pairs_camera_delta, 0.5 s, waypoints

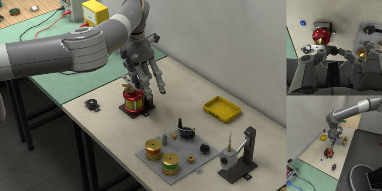R -16 -53 1718, 4 80 60, 62 45 -65, 21, tips 0 -23 176, 30 98 175, 0 21 178, -30 99 175. Camera 1159, -4 -80 -60

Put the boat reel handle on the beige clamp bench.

position x=+0 y=-13 z=-9 rotation rx=+0.1 ry=+0.0 rz=+0.0 grip=-14 thumb thumb_x=+0 thumb_y=+12 thumb_z=-4 index index_x=+0 index_y=-3 index_z=+1 middle middle_x=+0 middle_y=-17 middle_z=-6 ring ring_x=+0 ring_y=-5 ring_z=+1
